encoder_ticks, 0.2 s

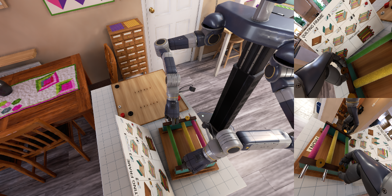R joints 24 80 -92 87 74 -51 11, 513 33 981, 0 0 -100, 57 82 0, 18, tips 15 31 124, 24 63 125, 6 64 125, -10 40 60, -21 39 55. L joints 55 70 -79 84 61 -62 12, 592 264 980, 0 1 -100, -96 26 1, 18, tips 16 -30 124, 24 -63 125, 6 -63 125, -10 -40 60, -21 -40 54. Torso joints 629. Base. Camera 805 379 1715, -25 -60 -76, -87 49 -10
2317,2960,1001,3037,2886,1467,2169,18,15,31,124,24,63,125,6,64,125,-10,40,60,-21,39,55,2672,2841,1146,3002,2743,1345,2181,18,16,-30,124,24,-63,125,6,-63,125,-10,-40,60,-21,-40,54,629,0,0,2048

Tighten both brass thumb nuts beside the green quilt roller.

2290,2969,984,3090,2692,1390,2536,3,17,49,118,22,53,122,5,54,121,-10,40,58,-21,40,53,2660,2851,1174,2910,2942,1342,1841,4,17,-49,117,22,-55,122,6,-53,121,-10,-41,58,-21,-40,53,628,0,0,2048
